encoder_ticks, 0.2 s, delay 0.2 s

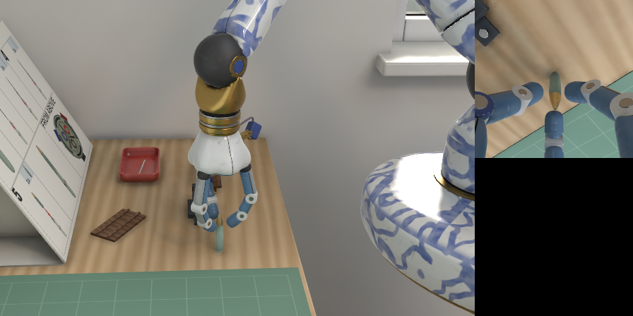R joints 1 44 54 116 -51 47 -70, 371 267 61, 0 0 -100, -89 45 0, 23, tips 0 -20 146, 17 10 147, -17 10 146. Torso joints 532. Camera -218 1006 616, 54 -72 -43, -79 -61 2
2065,2552,2658,3371,1468,2579,1250,23,0,-20,146,17,10,147,-17,10,146,532

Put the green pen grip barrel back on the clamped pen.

2036,2580,2617,3374,1428,2544,1279,23,0,-20,146,17,10,147,-17,10,146,532
